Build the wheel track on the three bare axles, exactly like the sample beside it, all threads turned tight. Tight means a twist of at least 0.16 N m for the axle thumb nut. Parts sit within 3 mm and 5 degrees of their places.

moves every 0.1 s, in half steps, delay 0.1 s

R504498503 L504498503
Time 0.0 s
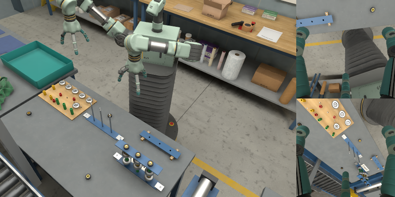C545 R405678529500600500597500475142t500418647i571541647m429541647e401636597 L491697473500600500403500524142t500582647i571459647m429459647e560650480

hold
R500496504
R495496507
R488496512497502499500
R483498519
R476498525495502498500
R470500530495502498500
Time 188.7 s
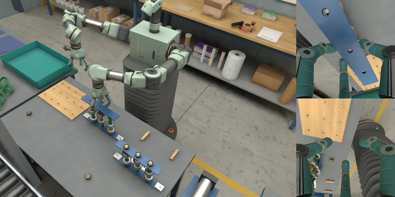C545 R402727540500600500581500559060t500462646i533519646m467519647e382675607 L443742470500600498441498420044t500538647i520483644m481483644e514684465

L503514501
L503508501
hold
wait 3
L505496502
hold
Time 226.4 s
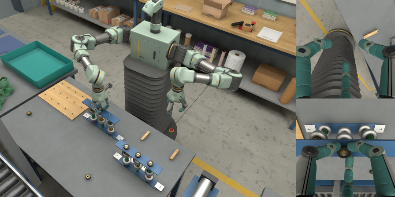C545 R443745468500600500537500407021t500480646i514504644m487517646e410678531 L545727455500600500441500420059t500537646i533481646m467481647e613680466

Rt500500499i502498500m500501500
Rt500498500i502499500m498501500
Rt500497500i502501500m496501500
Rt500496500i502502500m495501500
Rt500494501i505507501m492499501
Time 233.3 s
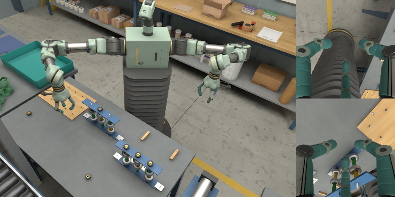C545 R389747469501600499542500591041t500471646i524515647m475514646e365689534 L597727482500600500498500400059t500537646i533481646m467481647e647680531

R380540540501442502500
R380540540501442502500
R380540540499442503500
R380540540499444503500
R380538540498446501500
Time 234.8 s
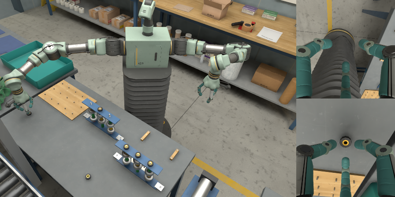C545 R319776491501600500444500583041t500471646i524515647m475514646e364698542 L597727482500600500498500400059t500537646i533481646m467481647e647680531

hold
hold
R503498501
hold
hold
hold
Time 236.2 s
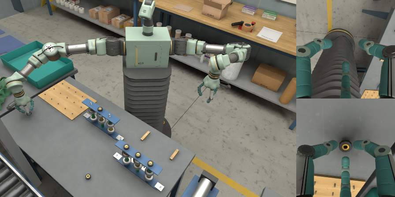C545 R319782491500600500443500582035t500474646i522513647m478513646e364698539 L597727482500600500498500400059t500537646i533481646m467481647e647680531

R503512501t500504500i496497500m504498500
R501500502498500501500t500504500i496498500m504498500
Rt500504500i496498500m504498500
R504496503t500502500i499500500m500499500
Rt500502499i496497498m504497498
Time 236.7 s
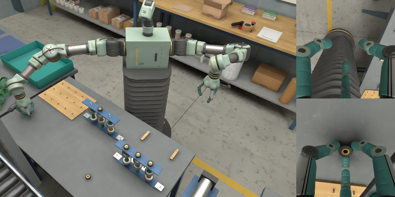C545 R319785490500600500442500582026t500479647i518510647m481511647e365699538 L597727482500600500498500400059t500537646i533481646m467481647e647681531

Rt500505498i491495496m508495496
R503494501t500508496i488493494m512493494
R505478502i489494495m511494495
R513460500500496500500m511495495
R541446493500482500500
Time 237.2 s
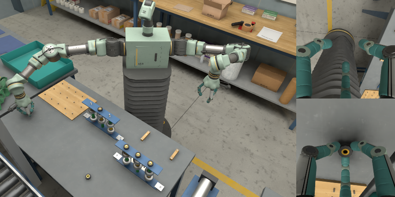C545 R320783490500600500442500581024t500480646i517510646m482510646e364699540 L597727482500600500498500400059t500537646i533481646m467481647e647681531

R573440485500464500500
R600436476500450500500e493504554
R612436475500442500500e495498540
R620440473500436500500
R622444472500430500500
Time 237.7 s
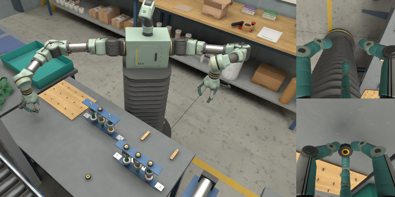C545 R338771486500600500420500560024t500480646i517510646m482510646e363700550 L597727482500600500498500400059t500537646i533481646m467481647e647681531

R624444471500426500500
R623442470500424500500
R624442471502422499500
R624442471502422499500
R624444471502420499500
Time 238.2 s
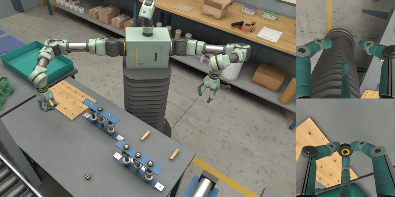C545 R365759479499600500400499506024t500480646i517510646m482510646e363698551 L597727482500600500498500400059t500537646i533481646m467481647e647681531

R624446471499418498500
R624450471499418498500
R624452471501418497500
R626456471502418499500
R627458470500418500500e523468409 Le499500498
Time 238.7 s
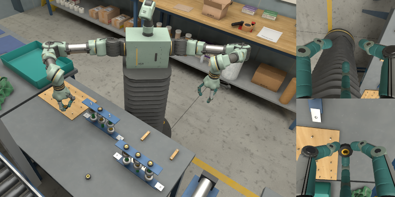C545 R393748473500600500416500445024t500480646i517510646m482510646e364695539 L597727482500600500498500400059t500537646i533481646m467481647e647681531

R630462471500420500500e531460403
R627462470500420500500e535456403
R628464471502424499500e547456395
R628464471501426497500e554458396
R630464471499428498500e563456396
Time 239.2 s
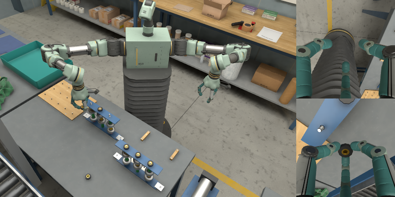C545 R424739465499600500469500405024t500480646i517510646m482510646e374685513 L597727482500600500498500400059t500537646i533481646m467481647e647681531

R627462470499430498500
R626464471499436498500
R619466471500442500500
R602472477500454500500
R576478483500466500500
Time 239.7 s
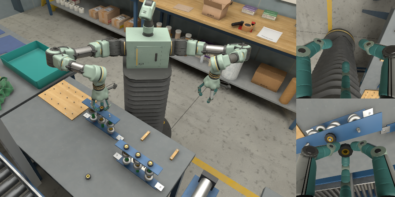C545 R451732458499600500517500401024t500480646i517510646m482510646e391676493 L597727482500600500498500400059t500537646i533481646m467481647e647681531

R543486493499482498500
R517492498
hold
hold
hold
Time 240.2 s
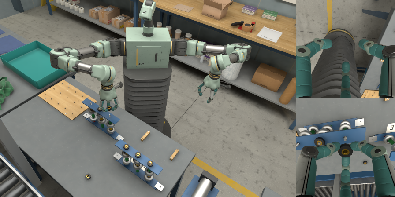C545 R457730457500600500525500403024t500480646i517510646m482510646e395674489 L597727482500600500498500400059t500537646i533481646m467481647e647681531

hold
hold
R498516501
R498536501
R496550502
R498548501
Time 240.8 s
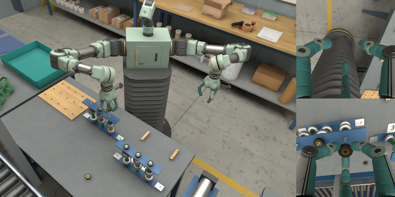C545 R457733457500600500525500403024t500480646i517510646m482510646e395676489 L598727482500600500498500400059t500537646i533481646m467481647e647681531

R499540503
R499530503
R499524503
R499520503
hold
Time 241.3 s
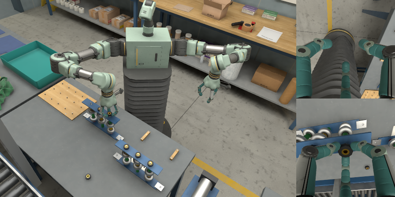C545 R457742457500600500525500403024t500480646i517510646m482510646e394681488 L597727482500600500498500400059t500537646i533481646m467481647e647681531

hold
hold
R499498503500548500500t500508497i488493494m512493495
R499498503500596500500t500509496i487493493m513493494
R499498503500632500500
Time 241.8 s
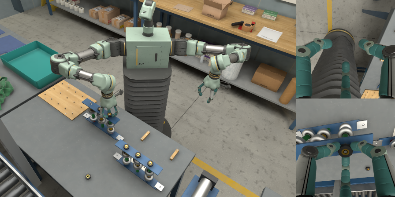C545 R457744457500600500519500402024t500480646i517509646m482510646e394682488 L597727482500600500498500400059t500537646i533481646m467481647e647681531

R499498503500638500500
R499498503500640500500
R499498503500642500500m512492493
R500498504500642500500
R502498504500642500500
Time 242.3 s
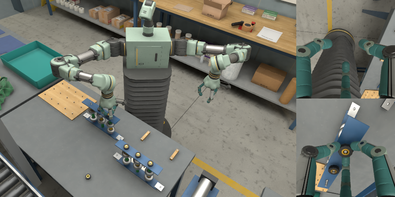C545 R457744457500600500425500434024t500480646i517509646m483511646e394687487 L597727482500600500498500400059t500537646i533481646m467481647e647681531

R502496504500640500500
R501496502500640500500
R502496504498640501500
R502496504498642501500e504534494
R502496504498642501500
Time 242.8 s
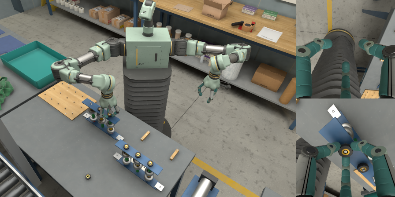C545 R457744457500600500406500535024t500480646i517509646m483511646e394692487 L597727482500600500498500400059t500537646i533481646m467481647e647681531

R501498502500642500500
R501496502500640500500
R501496502500640500500
R502496504500640500500i485494493m511491495
R501498502500642500500e513540494
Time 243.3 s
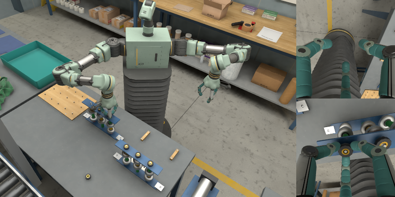C545 R457744457500600500488500599024t500480646i518509646m483510646e395699486 L597727482500600500498500400059t500537646i533481646m467481647e647681531

R501496502500642500500
R501498502500640500500
R501498502500638500500
R501498502500636500500e507520497
R501498502500634500500e508508494
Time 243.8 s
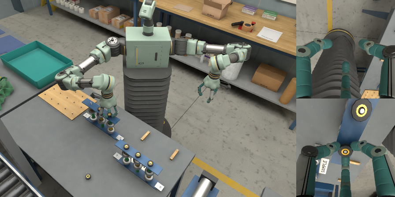C545 R457744457500600500587500549024t500479646i517509646m483509646e397708485 L597727482500600500498500400059t500537646i533481646m467481647e647680531

R501498502500634500500t500508497i488495494m510494495e505500496
R501498502501634502500t500503499i495498498m504498498e503500496
R499496503500634500500t500499500i501500500m500501500
R499498503500602500500t500498500i502501500m499501500
R499498503500556500500t500497500i503502500m498501500
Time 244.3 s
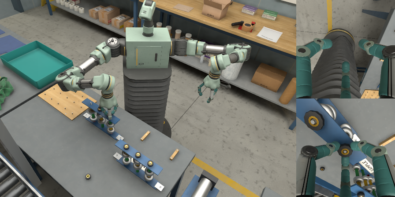C545 R457744457500600500587500451026t500478646i518509646m482511646e397710485 L597727482500600500498500400059t500537646i533481646m467481647e647680531

R499498503500518500500m497500500
hold
Rt500500499
R499498503500498500500t500499500i502501500m498501500
R499498503500466500500i502502500e492474502
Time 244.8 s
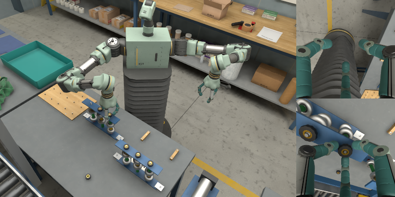C545 R457744457500600500579500438032t500476646i521511646m479511647e398710485 L597727482500600500498500400059t500537646i533481646m467481647e647681531

R501498502500422500500m499502500e487450502
R498496501500382500500
R499496503500368500500m500501500
R499496503500364500500
R499498503499364498500
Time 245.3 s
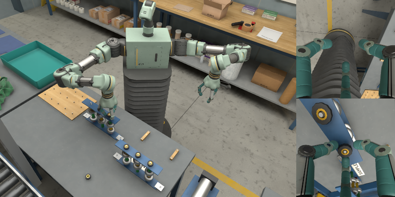C545 R457744457500600500600500503035t500475646i523513646m478513647e395702485 L597727482500600500498500400059t500537646i533481646m467481647e647681531

R498498501500364500500
R498498501500364500500
R499498503500364500500
R499498503500364500500
R499496503500364500500
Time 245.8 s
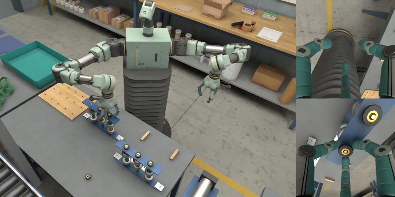C545 R457744457500600500548500588035t500475646i523513646m478513647e394695486 L597727482500600500498500400059t500537646i533481646m467481647e647681531

R499496503500364500500e500486500
R499496503500364500500
R499498503500364500500
R499498503500364500500
R499498503500364500500
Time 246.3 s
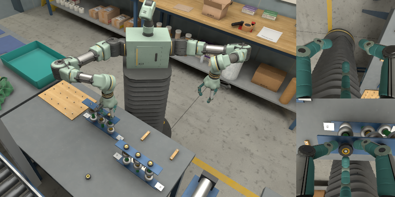C545 R457744457499600500447500585035t500475646i523513646m478513647e394690487 L597727482500600500498500400059t500537646i533481646m467481647e647681531

R499498503502362499500
R498498501502362499500
R498498501500364500500
R501498502499364498500
R501496502499364498500
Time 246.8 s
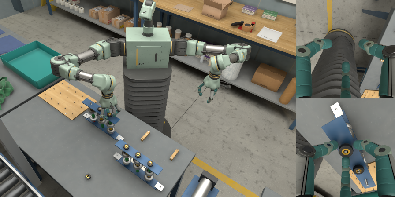C545 R457744457499600500400499497035t500475646i523513646m478513647e394684487 L597727482500600500498500400059t500537646i533481646m467481647e647681531

R499496503500364500500i499500500m502499500
R499498503500364500500t500504500i496498500m504497500
R499498503500364500500
R499498503500362500500m504497500
R498496501500366500500t500504501i496498501m501500500
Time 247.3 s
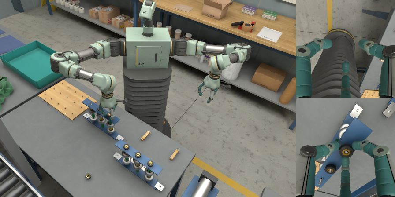C545 R457744457500600500453500412029t500478646i520511646m480511647e394680488 L597727482500600500498500400059t500537646i533481646m467481647e647681531

R499498503500432500500i496498500
R501498502500526500500t500499500i499499500m503500499
R501498502500606500500t500504498i495496497m509496497
R498498501500640500500t500507496i491495495m513492494
R499498503500646500500t500506497i492496496m510493495
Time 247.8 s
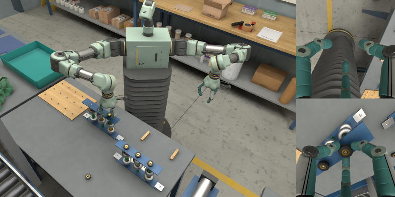C545 R457744457500600500458500409026t500480646i518509647m482512647e394679488 L597727482500600500498500400059t500537646i533481646m467481647e647681531

R499498503500646500500t500506497i491497496m510492495
R500498504500646500500t500507497i490496495m510492495
R500498504500646500500t500508497i488495495m511491494
R500498504500646500500t500509496i487495494m513490493
R500498504500646500500m512489493
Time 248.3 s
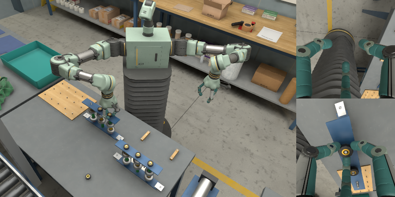C545 R457744457500600500400500498024t500480646i518509646m483512647e394684488 L597727482500600500498500400059t500537646i533481646m467481647e647681531

R500498504498646501500
R500498504500646500500
R502496504500646500500i486495493
R502498504500646500500
R502498504500646500500
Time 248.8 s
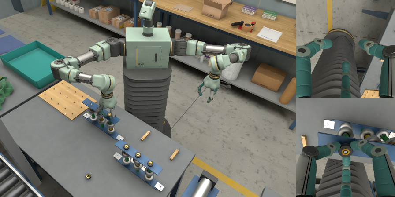C545 R457744457500600500455500589024t500480646i518508646m484512646e393690487 L597727482500600500498500400059t500537646i533481646m467481647e647681531

R502498504500646500500
R502496504500646500500
R502496504500646500500
R501498502500644500500
R501498502500644500500t500510496i487496495
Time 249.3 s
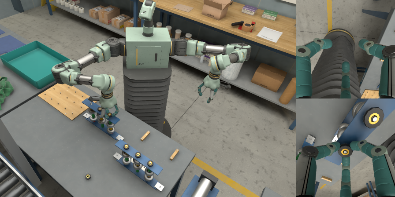C545 R457744457500600500569500572024t500480646i518508646m483511646e394697486 L597727482500600500498500400059t500537646i533481646m467481647e647681531

R501496502500646500500
R501496502500646500500
R501498502500646500500
R501498502500646500500t500509496i488497495m510491494
R499498503500646500500t500504499i495499498m505496498
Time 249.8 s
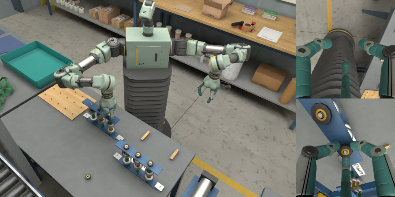C545 R457744457500600500598500480024t500480646i517508646m483511646e395703486 L597727482500600500498500400059t500537646i533481646m467481647e647681531

R499498503500644500500t500499500i501500500m500501500
R499498503500610500500t500498500i502501500m499501500
R499498503500562500500t500497500i503501500m498501500
Rt500497500i503502500m497500500
hold
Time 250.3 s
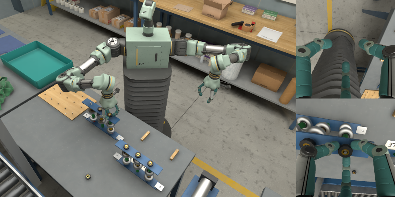C545 R457744457500600500551500414029t500477646i520509646m481513647e397709485 L597727482500600500498500400059t500537646i533481646m467481647e647681531

Rt500499500
R499498503500498500500i501502500m498501500
R499498503500466500500t500499500
R499498503500422500500i501502500
R498496501500382500500
R499496503500368500500
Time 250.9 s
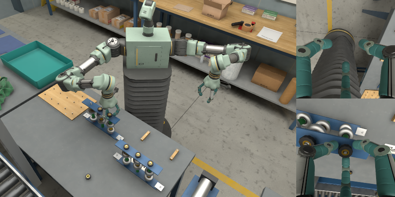C545 R457744457500600500566500425035t500475646i522512646m478513647e397708485 L597727482500600500498500400059t500537646i533481646m467481647e647681531

R499496503500364500500
R501498502500364500500
R500498500500364500500
R498498501500366500500
R499498503500366500500
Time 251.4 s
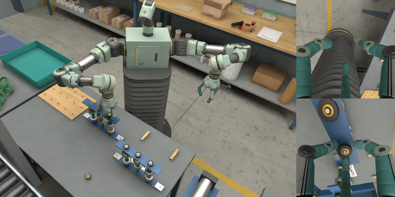C545 R457744457500600500596500528036t500474646i523512646m478514647e395699486 L597727482500600500498500400059t500537646i533481646m467481647e647681531

R499498503500364500500
R499496503500364500500
R499496503500364500500
R499496503500364500500
R499498503500364500500
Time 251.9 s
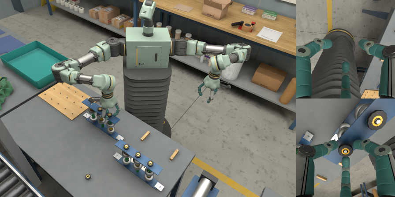C545 R457744457500600500534500594036t500474646i523512646m478514647e394693487 L597727482500600500498500400059t500537646i533481646m467481647e647681531

R499498503500364500500
R499498503502364499500
R499498503500364500500
R498498501500364500500
R499498503500364500500
